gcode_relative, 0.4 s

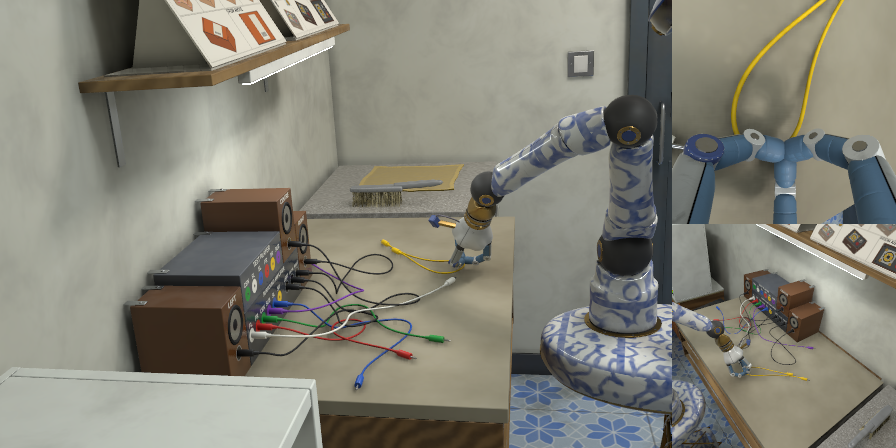R 418 -36 21, 33 -43 -84, -43 -86 27, 0, tips 0 -7 133, 6 4 134, -6 5 133. Base. Camera 51 1666 687, 35 -89 -30, -93 -34 -8

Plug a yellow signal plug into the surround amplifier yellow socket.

G91 G1 X0.0 Y0.0 Z-1.7
M100 (index) 1.2 0.5 0.6
